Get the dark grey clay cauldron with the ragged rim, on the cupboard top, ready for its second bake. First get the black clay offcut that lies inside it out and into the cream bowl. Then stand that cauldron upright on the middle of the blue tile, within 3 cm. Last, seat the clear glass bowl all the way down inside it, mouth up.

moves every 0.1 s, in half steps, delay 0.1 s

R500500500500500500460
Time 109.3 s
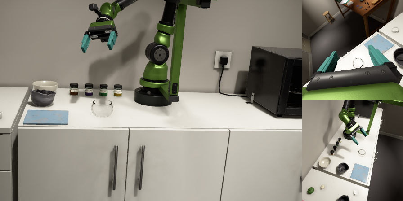C515 R450553606492556418405520523094e522486671

R490508503507496505460
R475520507514490515460
R453536513525480526460
R436552519538470534460
R424562522544462538470
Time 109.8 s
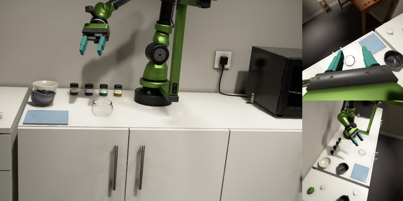C515 R443559608492566426401504514050e516485670

R420564522546456538500
R418564524548452535500
R418562524547450531500
R418562524547448525500
R418560524546446521500
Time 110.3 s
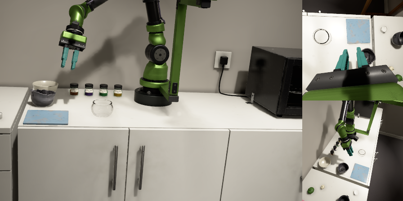C515 R421577615493590458409477465027e491486662

R420558526544446518500
R422556526544448514500
R436546521537456508500
R453532515527466505500
R471520509516480502500
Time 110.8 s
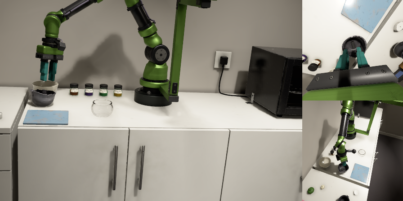C515 R401591621494599492440490421027e469496651

R486510505508490501500
R494504503504496502500
hold
hold
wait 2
R502520498500498500500
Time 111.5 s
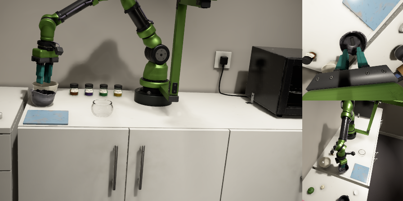C515 R398593622493600498446494416027e466499648

R501544494500496500500
R499566494
R496574496
R496566498
R498548498
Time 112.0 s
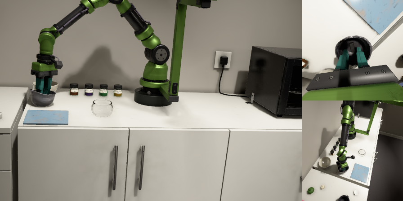C515 R397608621494600498447495415027e460504646

R500528498
R500514500
hold
hold
R500500500500500500481
hold
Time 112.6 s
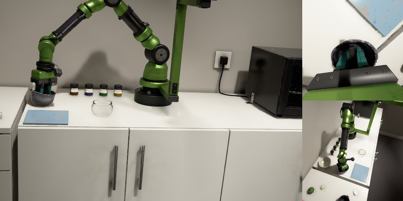C515 R397614621493600497447494415027e457507645

hold
hold
hold
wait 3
R502480500
R502458502
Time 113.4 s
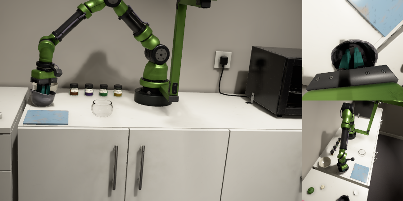C515 R397613621494600497447494415014e457507645

R502434502
R504424502
R504434502
R504454502
R502474502
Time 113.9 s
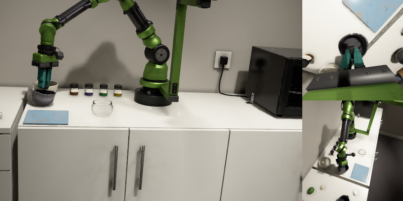C515 R398597621493600497447494415014e464500647

R500488500
R500496500
hold
hold
R499500508498518500500
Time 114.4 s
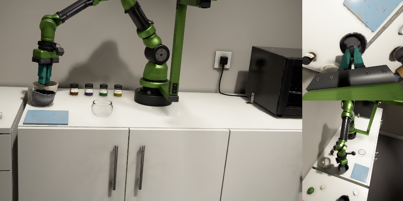C515 R399594621493600497447494415014e466499648

R496498519496538502500
R493496529492560505500
R490496539491580507500
R490496545487590507500
R491496547485592508500
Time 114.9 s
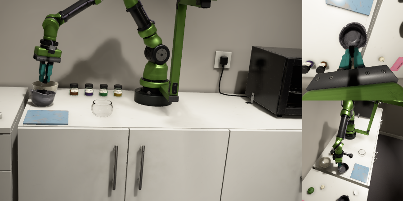C515 R397593629488599496412487454014e468497649

R489496547482594506500
R489496547480594504500
R489494549478594504500
R491494547478594504500
R491496547476592504500
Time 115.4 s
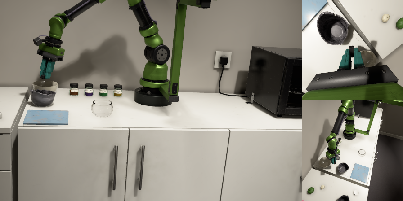C515 R394592642478597493411483542014e472495650

R489496547474592505500
R489496547472590503500
R489498549472582503500
R487516566482550502500
R483542574494518501500
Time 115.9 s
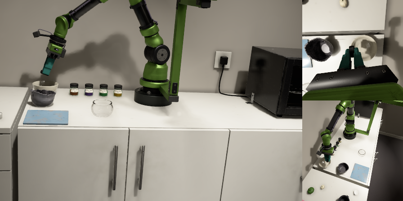C515 R391591656468594491470499596014e474494651

R485566552
R488578523
R495568507
R498546500
R500526498
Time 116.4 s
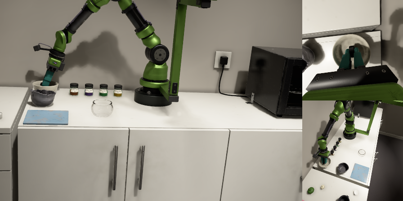C515 R388609665468594491474500596014e462500655

R500514500500500500510
R500504498500500500509
R500500500
hold
hold
hold
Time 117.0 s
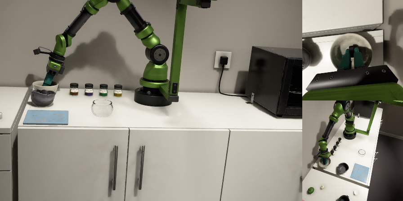C515 R388611665468594491474500596014e460502656

hold
hold
hold
hold
R504482500
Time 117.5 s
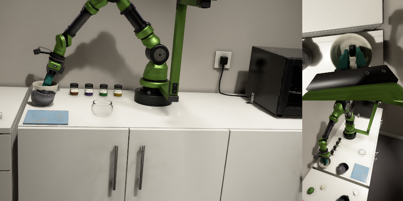C515 R388611665468594491474500596023e460502656

R506462501
R510438501500496498500
R516424494500490498500
R519428470500484498500
R522444441502478498517
